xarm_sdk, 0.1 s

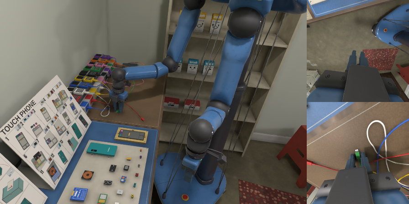R 487 -128 13, 0 0 -100, 79 -62 0, 21. L 324 468 112, 0 0 -100, -72 -70 0, 13. Base. Camera 656 936 792, -28 -78 -55, -96 28 8
right.set_servo_cartesian([486.7, -127.5, 12.6, -179.9, 0.0, 51.9])
right.set_gripper_position(187)
left.set_servo_cartesian([324.2, 467.9, 112.5, 179.9, 0.0, -45.8])
left.set_gripper_position(119)
base.move(0.0, 0.0, 0.0)

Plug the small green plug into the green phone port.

right.set_servo_cartesian([487.1, -127.3, 13.4, -180.0, -0.1, 51.9])
right.set_gripper_position(0)
left.set_servo_cartesian([324.2, 467.9, 112.4, 179.9, 0.0, -45.8])
base.move(0.2, 0.0, 0.0)
